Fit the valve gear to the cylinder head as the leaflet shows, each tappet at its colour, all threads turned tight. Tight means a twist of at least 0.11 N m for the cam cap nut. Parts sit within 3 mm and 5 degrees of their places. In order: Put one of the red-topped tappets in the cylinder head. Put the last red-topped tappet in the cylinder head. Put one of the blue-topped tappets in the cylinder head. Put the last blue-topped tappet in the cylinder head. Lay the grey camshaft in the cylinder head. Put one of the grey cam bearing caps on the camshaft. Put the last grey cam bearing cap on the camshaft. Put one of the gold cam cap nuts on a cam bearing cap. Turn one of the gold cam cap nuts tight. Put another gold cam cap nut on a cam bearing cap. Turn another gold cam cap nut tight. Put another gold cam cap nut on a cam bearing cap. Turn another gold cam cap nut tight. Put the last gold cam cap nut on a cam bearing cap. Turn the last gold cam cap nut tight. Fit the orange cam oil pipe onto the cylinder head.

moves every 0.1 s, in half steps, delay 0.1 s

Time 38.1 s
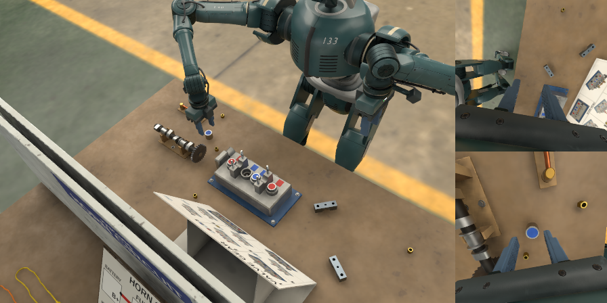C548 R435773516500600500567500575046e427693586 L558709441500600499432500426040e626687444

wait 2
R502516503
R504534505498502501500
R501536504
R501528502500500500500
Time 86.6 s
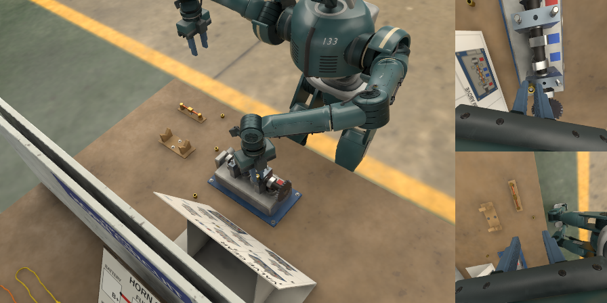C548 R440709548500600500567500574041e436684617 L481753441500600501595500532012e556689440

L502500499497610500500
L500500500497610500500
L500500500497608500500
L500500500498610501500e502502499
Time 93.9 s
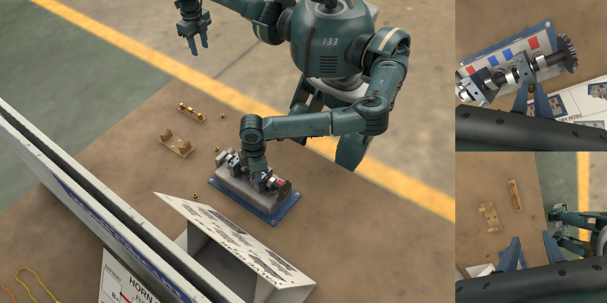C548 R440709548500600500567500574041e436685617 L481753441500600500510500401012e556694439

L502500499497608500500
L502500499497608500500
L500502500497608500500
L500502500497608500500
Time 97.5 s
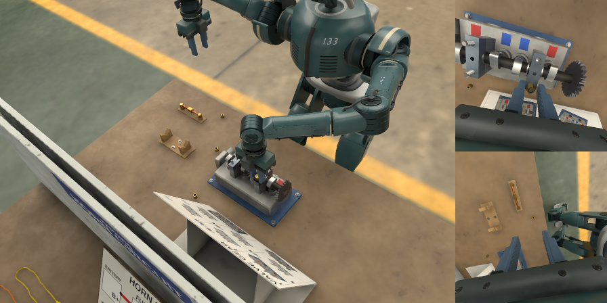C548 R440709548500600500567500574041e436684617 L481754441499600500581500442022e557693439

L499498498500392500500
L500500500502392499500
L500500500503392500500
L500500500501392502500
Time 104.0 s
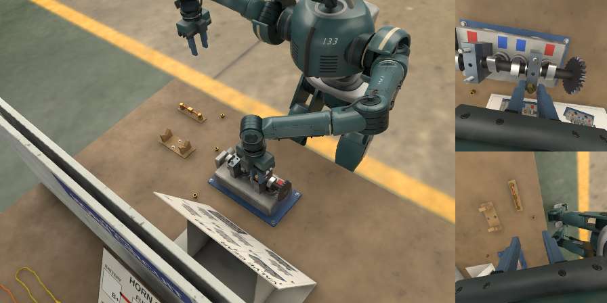C548 R440709548500600500567500574041e436684617 L481754441500600500575500434022e556693439

L500500500503392500500
L499500498501392502500
L500500500503392500500
L500500500503392500500
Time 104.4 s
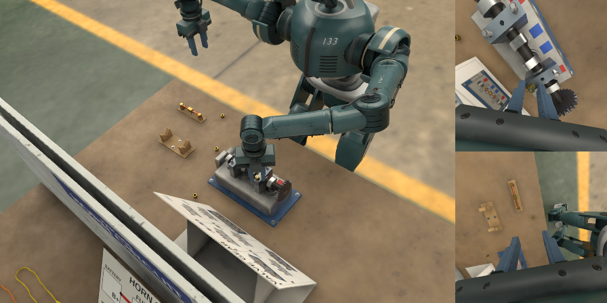C548 R440709548500600500567500574041e436684617 L481754441499600500600501508022e556691439

L500500500502394499500e498482507
L500500500502400499500
L500498500500436500500
hold
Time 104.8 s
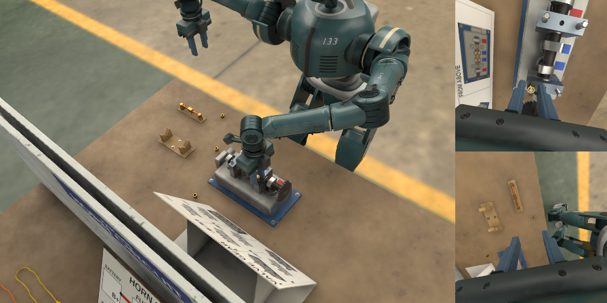C548 R440709548500600500567500574041e436685617 L481754441500600500565500576022e556688440

L500500500
L500500500500500500478
hold
hold
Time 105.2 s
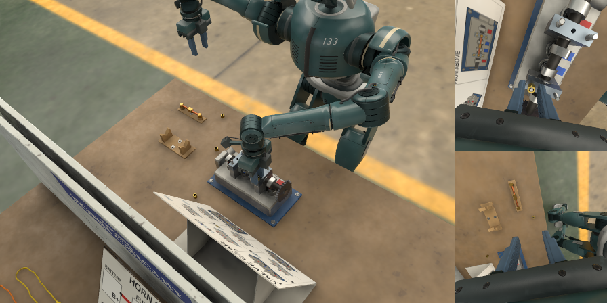C548 R440709548500600500567500574041e436684617 L481754441500600500556500583019e556688440

hold
hold
hold
L500500500500546500500
L500500500500590500500
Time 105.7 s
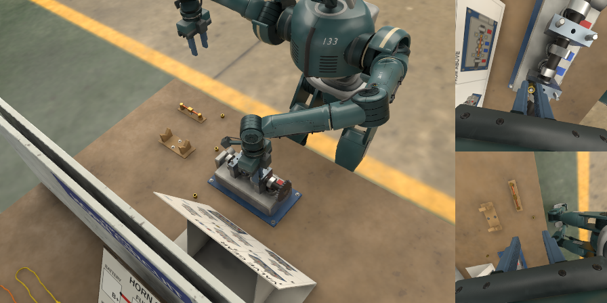C548 R440709548500600500567500574041e436684617 L481754441500600500556500583013e556688440

L500500500498606501500
L500502500497608500500
L500502500497608500500
L500502500497608500500
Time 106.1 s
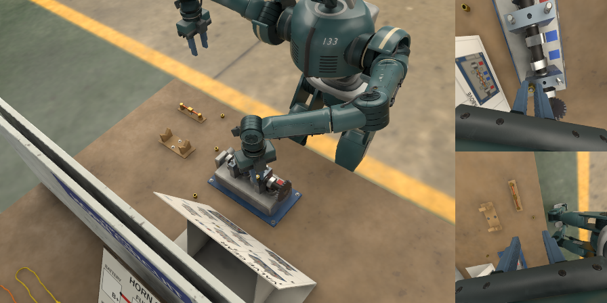C548 R440709548500600500567500574041e436684617 L481754441500600500597500524013e556691439

L500502500498608501500
L500502500498608501500
L501502502498608501500
L501502502497608500500e502502499
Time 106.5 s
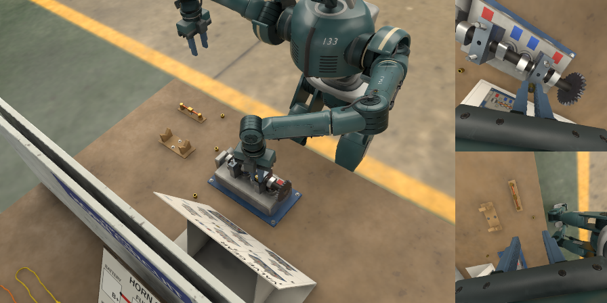C548 R440709548500600500567500574041e436684617 L481754441500600500585500447012e556693439

L501502502497608500500
L503502500497608500500
L503502500499608498500
L502502499499608498500
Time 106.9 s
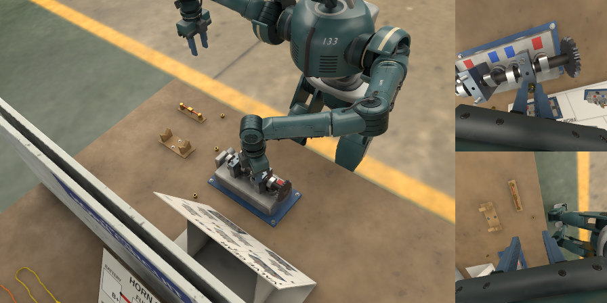C548 R440709548500600500567500574041e436684617 L480754441500600500521500402012e556694438

L502502499499608498500
L502502499497608500500
L502502499497608500500
L502502499497608500500
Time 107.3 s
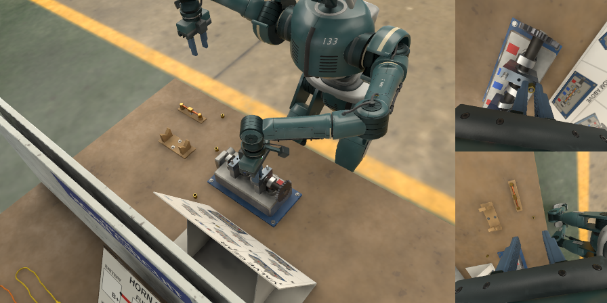C548 R440709548500600500567500574041e436684617 L480754441499600501443500418012e557697438

L502502499497608500500e500500500
L502502499497608500500
L502502499496608501500
L502502499496608501500
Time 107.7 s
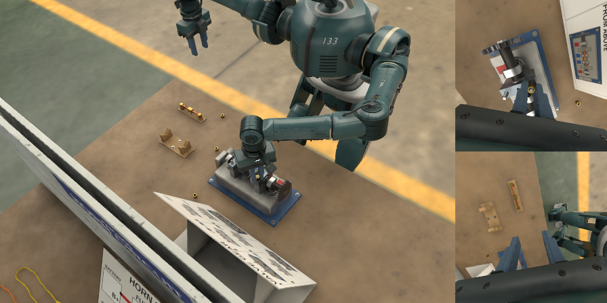C548 R440709548500600500567500574041e436684617 L481754441500600501401500484012e556698438

L502502499497608500500
L502502499497608500500
L500502500497608500500
L500502500497600500510
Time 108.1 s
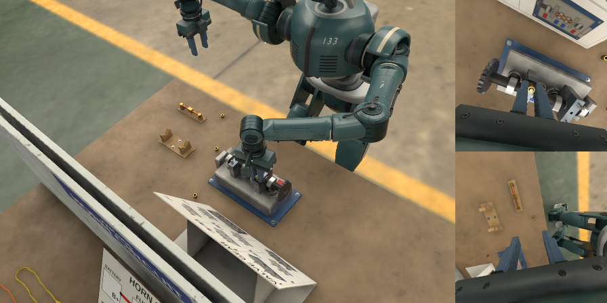C548 R440709548500600500567500574041e436684617 L481754441500600500420500560012e557699438

L500502500497564500500
hold
L500500500500504500500
L500498500500494500500
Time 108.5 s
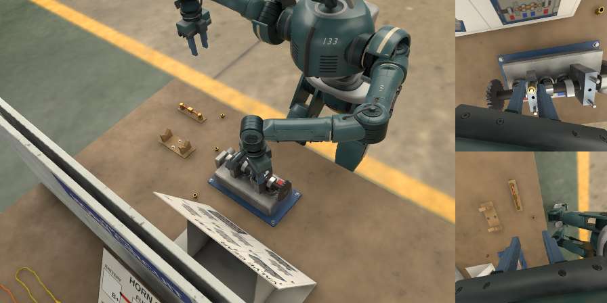C548 R440709548500600500567500574041e436684617 L481754441500600500457500590022e557700438

L500498500501456502500
L500500500501418502500e503490500
L500500500503402500500
L498500501503400500500
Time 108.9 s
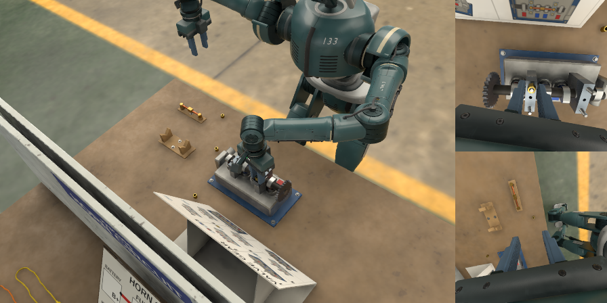C548 R440709548500600500567500574041e436684617 L481754441500600500431500573022e557699438

L498500501503398500500
L500500500500398500500
L500500500500398500500
L500500500503398500500
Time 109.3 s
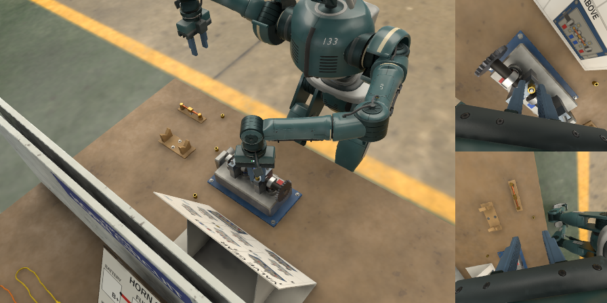C548 R440709548500600500567500574041e436684617 L481754441500600500400500506022e557698438

L500500500503398500500
L500500497500398500500e501488502
L499500498500398500500
L500498500501398502500
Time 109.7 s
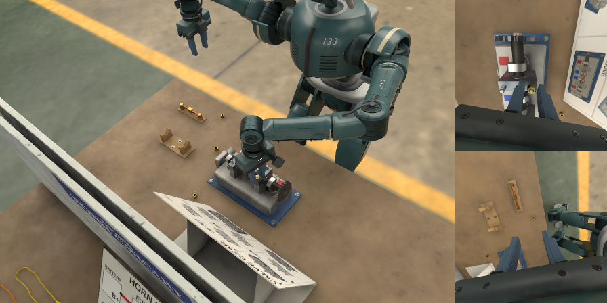C548 R440709548500600500567500574041e436684617 L481754441500600500423500436022e556697438

L500500500501398502500
L500500500503398500500
L500500500503398500500
L500500500501398502500
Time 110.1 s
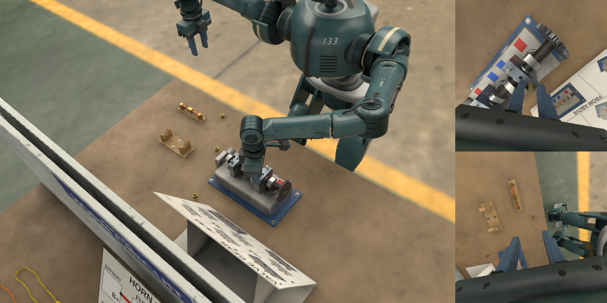C548 R440709548500600500567500574041e436684617 L481754441500600500489500401022e556696438

L500500500500398500500
L500500500502398499500e498488504
L500500500503398500500
L500500500501398502500
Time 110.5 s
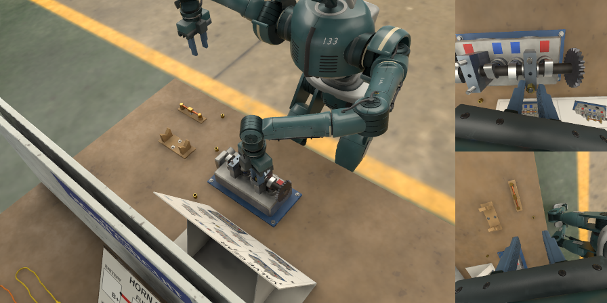C548 R440709548500600500567500574041e436684617 L481754441500600500561500421022e556694439

L500500500501398502500
L500500500503406500500
L500500500502440499500
hold
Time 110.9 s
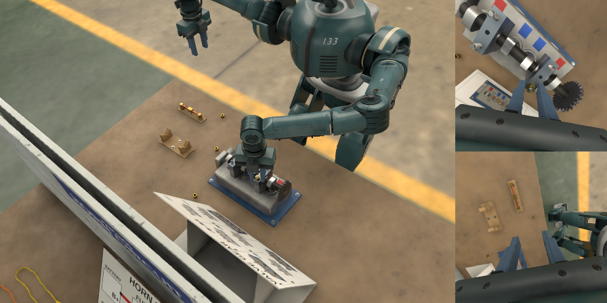C548 R440709548500600500567500574041e436684617 L481754441500600500599501483022e557692439

hold
L500500500500500500478
hold
hold
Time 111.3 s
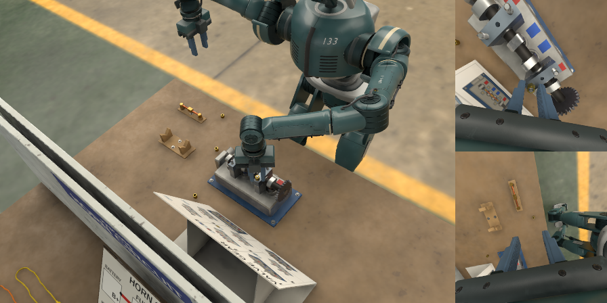C548 R440709548500600500567500574041e436684617 L481754441500600500600500492021e556692439

hold
hold
hold
L500500500498544501500
L500500500498586501500
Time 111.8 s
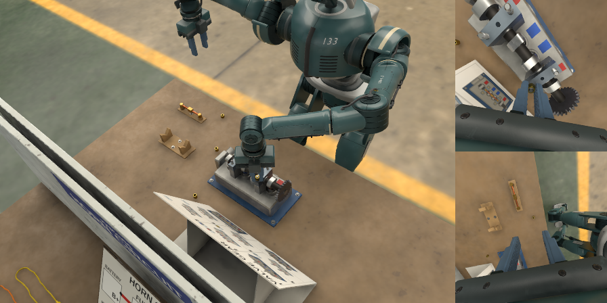C548 R440709548500600500567500574041e436684617 L481754441500600500600500493012e556692439

L500500500497602500500
L500500500497604500500e500502500
L500500500498604501500
L500500500498604501500
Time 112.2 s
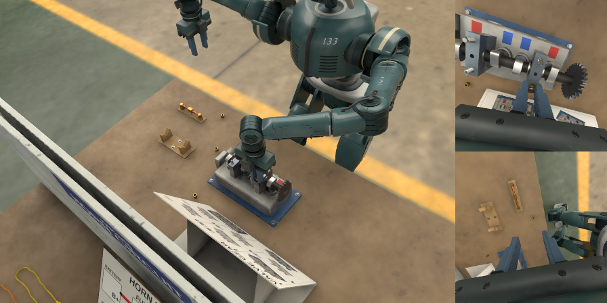C548 R440709548500600500567500574041e436685617 L481754441500600500571500430012e556694439

L502500499497604500500
L502500499497604500500
L502500499497604500500
L502500499497604500500
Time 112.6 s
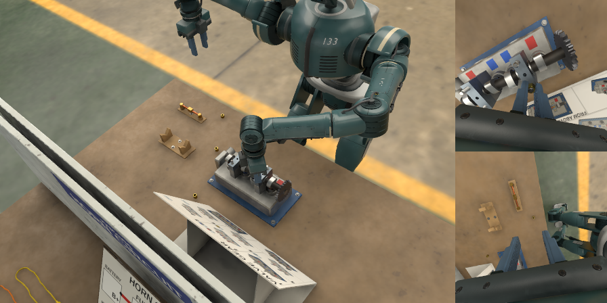C548 R440709548500600500567500574041e436685617 L480754441500600500502500400012e557696438

L502500499497604500500
L502500499497604500500
L502500499497604500500e500498500
L502502499497604500500
